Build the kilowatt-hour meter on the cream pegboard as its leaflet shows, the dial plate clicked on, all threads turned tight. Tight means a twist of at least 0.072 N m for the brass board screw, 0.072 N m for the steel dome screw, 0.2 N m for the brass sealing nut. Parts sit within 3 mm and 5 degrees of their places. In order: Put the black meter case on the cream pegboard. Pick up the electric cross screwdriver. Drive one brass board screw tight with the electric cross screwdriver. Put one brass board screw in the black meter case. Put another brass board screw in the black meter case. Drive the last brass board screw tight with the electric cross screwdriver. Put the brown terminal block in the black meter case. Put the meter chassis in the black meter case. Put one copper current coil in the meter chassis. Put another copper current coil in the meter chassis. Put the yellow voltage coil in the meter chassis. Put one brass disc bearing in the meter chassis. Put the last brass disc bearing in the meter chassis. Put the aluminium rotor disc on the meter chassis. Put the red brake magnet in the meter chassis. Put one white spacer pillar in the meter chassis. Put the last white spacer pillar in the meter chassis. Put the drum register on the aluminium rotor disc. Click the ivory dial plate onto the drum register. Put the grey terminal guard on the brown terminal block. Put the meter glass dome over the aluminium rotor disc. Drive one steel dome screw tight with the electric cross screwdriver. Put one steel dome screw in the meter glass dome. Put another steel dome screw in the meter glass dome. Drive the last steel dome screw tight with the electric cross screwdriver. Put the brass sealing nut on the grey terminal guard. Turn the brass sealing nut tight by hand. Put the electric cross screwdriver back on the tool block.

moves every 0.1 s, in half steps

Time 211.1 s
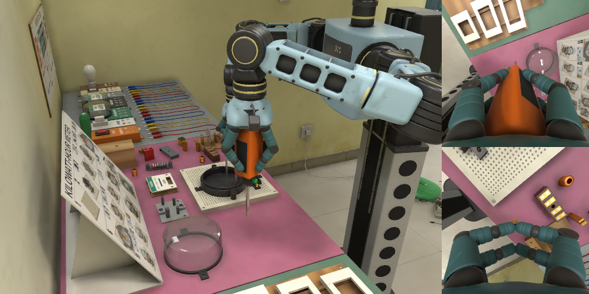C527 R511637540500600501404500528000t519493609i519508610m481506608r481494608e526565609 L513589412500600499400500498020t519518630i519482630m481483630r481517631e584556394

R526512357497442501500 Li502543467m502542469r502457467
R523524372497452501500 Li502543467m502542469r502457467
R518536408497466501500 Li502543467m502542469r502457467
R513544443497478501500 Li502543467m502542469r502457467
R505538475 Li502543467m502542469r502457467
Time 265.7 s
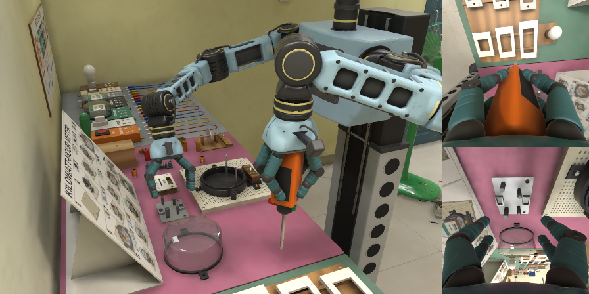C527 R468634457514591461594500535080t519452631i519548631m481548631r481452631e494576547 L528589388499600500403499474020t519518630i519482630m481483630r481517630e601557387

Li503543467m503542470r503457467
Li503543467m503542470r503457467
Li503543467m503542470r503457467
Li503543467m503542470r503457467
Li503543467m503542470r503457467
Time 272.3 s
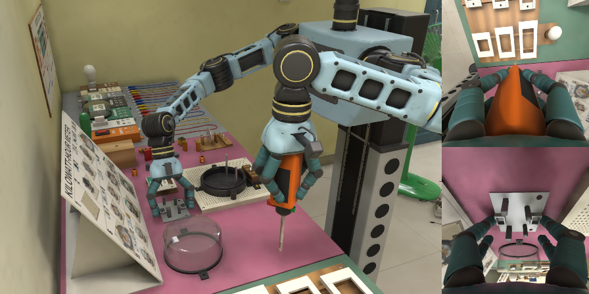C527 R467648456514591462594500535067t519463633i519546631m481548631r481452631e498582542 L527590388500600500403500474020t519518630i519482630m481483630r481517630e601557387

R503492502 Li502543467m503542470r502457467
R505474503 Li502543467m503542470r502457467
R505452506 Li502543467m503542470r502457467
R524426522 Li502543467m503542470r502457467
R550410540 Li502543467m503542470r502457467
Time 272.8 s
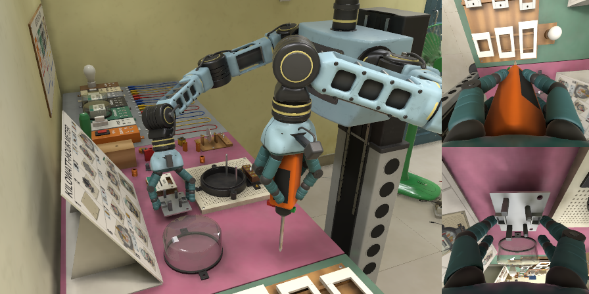C527 R468641457514591462594500535067t519463633i519547631m481548631r481452631e496580545 L527590387500600500403500474020t519518630i519482630m481483630r481517630e601557387

R579404565 Li502543467m503542470r502457467
R602408581 Li502543467m503542470r502457467
R616414593 Li502543467m503542470r502457467
R622420597 Li502543467m503542470r502457467
R622432594 Li502543467m503542470r502457467
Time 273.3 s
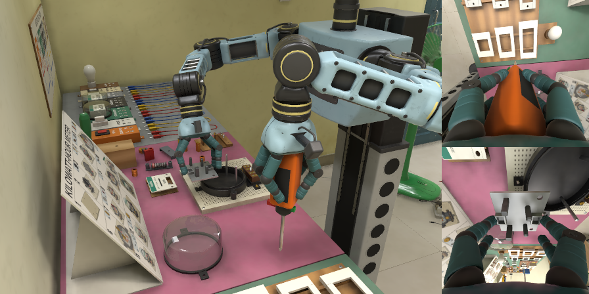C527 R485625471513591461594501534067t519463633i519547631m481548631r481452631e491572568 L527590388500600500403500474020t519518630i519482630m481483630r481517630e601557387

R615448590 Li502543467m503542470r502457467
R592480571 Li502543467m503542470r502457467
R562512551 Li502543467m503542470r502457467
R534524528 Li502543467m503542470r502457467
R517522514 Li502543467m503542470r502457467
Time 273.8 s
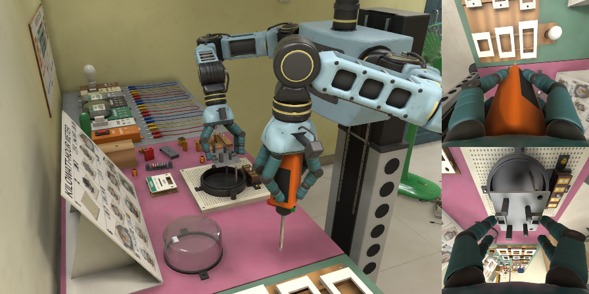C527 R501622483513591461594501534067t519463633i519547631m481548631r481452631e492571581 L528590388500600500403500474020t519518630i519482630m481483630r481517630e601557387

Li502543467m503542470r502457467
Li502543467m503542470r502457467
Li502543467m503542470r502457467
Li502543467m503542470r502457467
Li502543467m503542470r502457467
R498498503497500501500 Li502543467m503542470r502457467
R493500503496500502500 Li502543467m503542470r502457467
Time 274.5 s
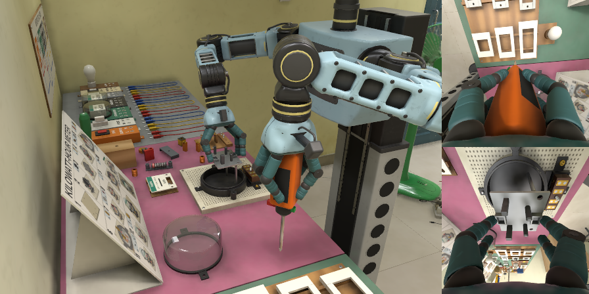C527 R502623484514591462594500535067t519463633i519547631m481548631r481452631e493572582 L527590388500600500403500474020t519518630i519482630m481483630r481517630e601557387

R493502503494500501500 Li502543467m503542470r502457467
R495504504 Li502543467m503542470r502457467
R498506503 Li502543467m503542470r502457467
R501506503499500502500 Li502543467m503542470r502457467
R502508501 Li502543467m503542470r502457467
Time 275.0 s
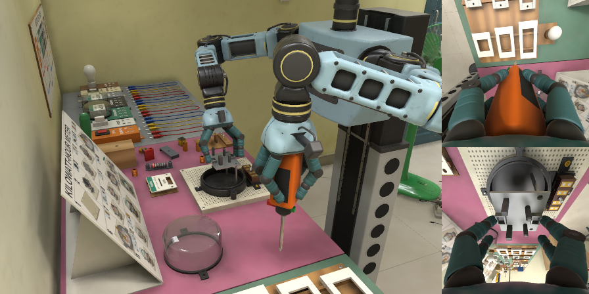C527 R501624484514590460594501535067t519463633i519547631m481548631r481452631e493572583 L527590388500600500403500474020t519518630i519482630m481483630r481517630e601557387

R503508502 Li502543467m503542470r502457467
R502510504 Li502543467m503542470r502457467
R502510504 Li502543467m503542470r502457467
R501510503 Li502543467m503542470r502457467
Li502543467m503542470r502457467
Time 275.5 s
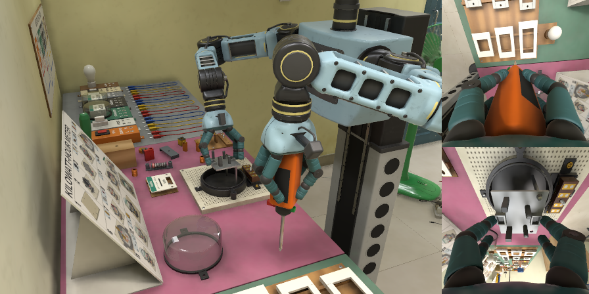C527 R501626484513590460594502535067t519463633i519547631m481548631r481452631e493573583 L527590388500600500403500474020t519518630i519482630m481483630r481517630e601557387

Li502543467m503542470r502457467
Li502543467m502542470r502457467
R502498504 Li502543467m502542470r502457467
Li502543467m502542470r502457467
Li502543467m502542470r502457467
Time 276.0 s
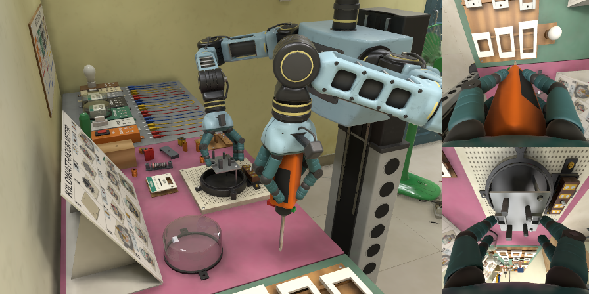C527 R501627484513590460594502535067t519463633i519547631m481548631r481452631e493574583 L527590388500600500403500474020t519518630i519482630m481483630r481517630e601557387

R502506504 Li502543467m502542470r502457467
R502520504 Li502543467m502542470r502457467
R502536504 Li502543467m502542470r502457467
R503550502 Li502543467m502542470r502457467
R502556501 Li502543467m502542470r502457467
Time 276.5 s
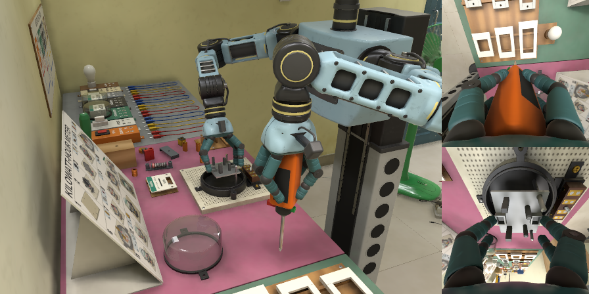C527 R501631484513590460594502535067t519463633i519547631m481548631r481452631e493575583 L527590388500600500403500474020t519518630i519482630m481483630r481517630e601557387

R502558501 Li502543467m502542470r502457467
R502550504 Li502543467m502542470r502457467
R502540504 Li502543467m502542470r502457467
R502526504 Li502543467m502542470r502457467
R502516504 Li502543467m502542470r502457467
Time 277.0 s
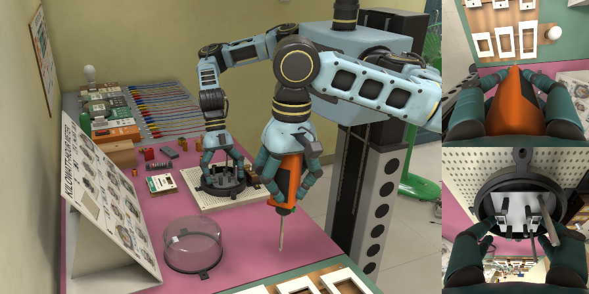C527 R501641484513590460594502535067t519463633i519547631m481548631r481452631e494580582 L527590388500600500403500474020t519518630i519482630m481483630r481517630e601557387

R502508504 Li502543467m502542470r502457467
Li502543467m502542470r502457467
Li502543467m502542470r502457467
Li502543467m502542470r502457467
Li502543467m502542470r502457467
Li502543467m502542470r502457467
Li502543467m502542470r502457467
R502500501t500504500i500495500 Li502543467m502542470r502457467
Rt500499500i500501500 Li502543467m502542470r502457467
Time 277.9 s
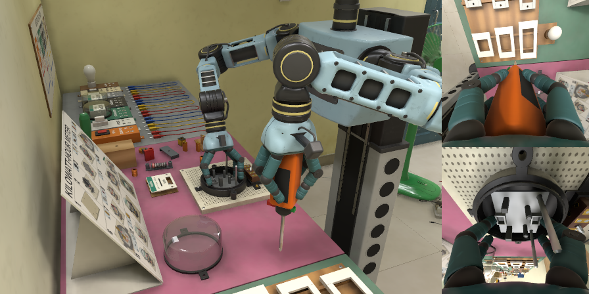C527 R501642484513591460594502535068t519463633i519547631m481548631r481452631e494580582 L527590388500600500403500474020t519518630i519482630m481483630r481517630e601557387

R502490501t500499500e497490498 Li502543467m502542470r502457467
R501474503t500499500i500501500m500498500r500503500 Li502543467m502542470r502457467
R501450503 Li502543467m502542470r502457467
R501430503t500495499i500498500r500502500 Li502543467m502542470r502457467
R502426504t500494499 Li502543467m502542470r502457467
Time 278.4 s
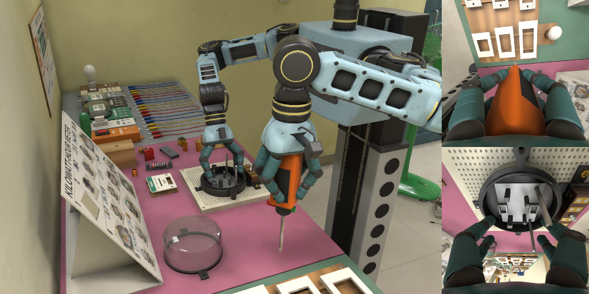C527 R501635484513590459594502535072t519459633i519547631m481546631r481454631e494577582 L527590388500600500403500474020t519518630i519482630m481483630r481517630e601557387

R502432504t500494498 Li502543467m502542470r502457467
R502452504 Li502543467m502542470r502457467
R502472501t500498499 Li502543467m502542470r502457467
Li502543467m502542470r502457467
R502494501 Li502543467m502542470r502457467
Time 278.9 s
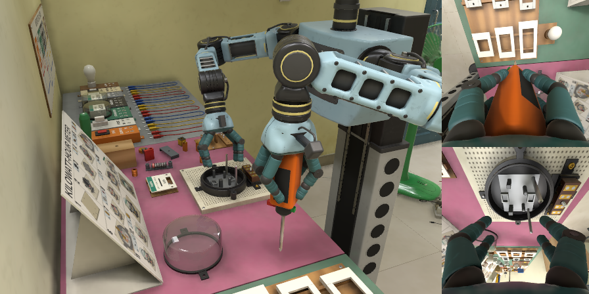C527 R501627484513591460594502535075t519455631i519546631m481546631r481454631e493574583 L527590388500600500403500474020t519518630i519482630m481483630r481517630e601557387

Li502543467m502542470r502457467
Li502543467m502542470r502457467
Ri500499500m500499500 Li502543467m502542470r502457467
R500488510500498500500t500511500i500488500m500488500r500511500 Li502543467m502542470r502457467
R496472519500494500500 Li502543467m502542470r502457467
R486462549502486501500t500511500i500488500m500488500r500511500 Li502543467m502542470r502457467
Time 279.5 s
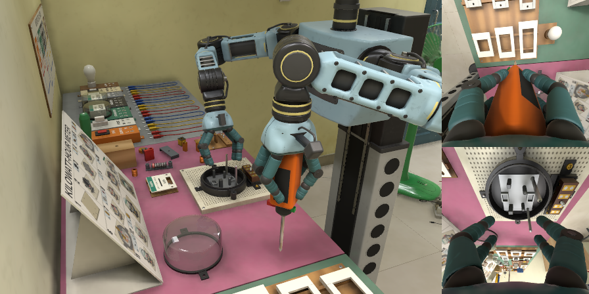C527 R501626485514590460593502536060t519462631i519539631m481539631r481461632e493573584 L527590388500600500403500474020t519518630i519482630m481483630r481517630e601557387

R472466583504476501500t500512500i500488500m500488500r500512500 Li502543467m502542470r502457467
R462480615506466502500t500512500i500488500m500488500r500512500 Li502543467m502542470r502457467
R456496637506458502500t500508500i500489500m500488500r500512500 Li502543467m502542470r502457467
R453512645508452503500t500505498i500492498m500492498r500508498 Li502543467m502542470r502457467
R452526649508450503500t500503500i500496500m500496500r500505500 Li502543467m502542470r502457467
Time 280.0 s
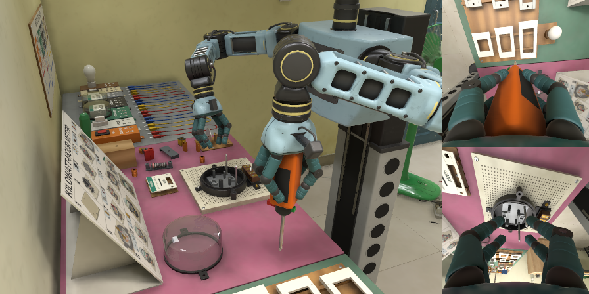C527 R494622502519592465585502552033t519476632i519525631m481524631r481475632e499570598 L527590388500600500403500474020t519518630i519482630m481483630r481517630e601557387

R458546634509452504500t500506499i500493498m500493498r500508498 Li502543467m502542470r502457467
R464566611508458503500t500511497i500485495m500486495r500515495 Li502543467m502542470r502457467
R477578579508466503500t500503499i500495499m500495499r500506499e515508520 Li502543467m502542470r502457467
R486576549506476502500t500496501i500504502m500504502r500495502 Li502543467m502542470r502457467
R495558525t500494502m500508503r500491503 Li502543467m502542470r502457467
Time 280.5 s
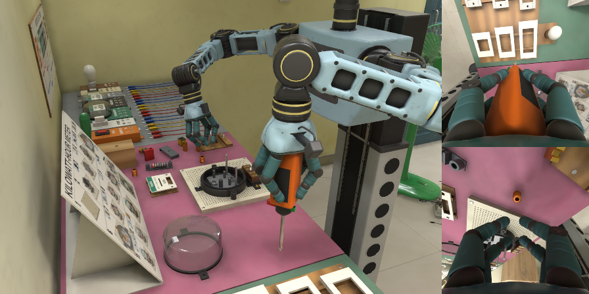C527 R487634525526594476566501575016t519482630i519515629m481515629r481485629e504571607 L527590388500600500403500474020t519518630i519482630m481483630r481517630e601557387

Li502543467m502542470r502457467
Li502543467m502542470r502457467
Li502543467m502542470r502457467
Ri500501500 Li502543467m502542470r502457467
Li502543467m502542470r502457467
Li502543467m502542470r502457467
Li502543467m502542470r502457467
R502500501 Li502543467m502542470r502457467
R500500500 Li502543467m502542470r502457467
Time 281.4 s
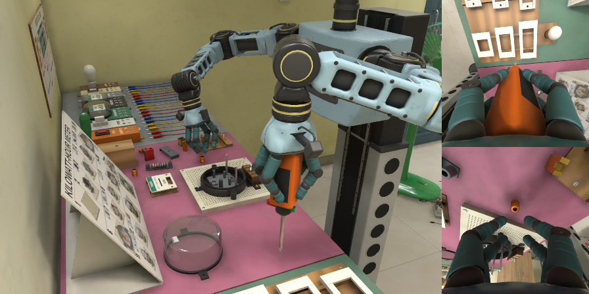C527 R486638526526594478564500577026t519479631i519521631m481521631r481479631e504572606 L527590388500600500403500474020t519518630i519482630m481483630r481517630e601557387

Li502543467m502542470r502457467
Li502543467m502542470r502457467
Li502543467m502542470r502457467
Li502543467m502542470r502457467
Li502543467m502542470r502457467
Li502543467m502542470r502457467
R502502501 Li502543467m502542470r502457467
R503516502 Li502543467m502542470r502457467
R503530502 Li502543467m502542470r502457467
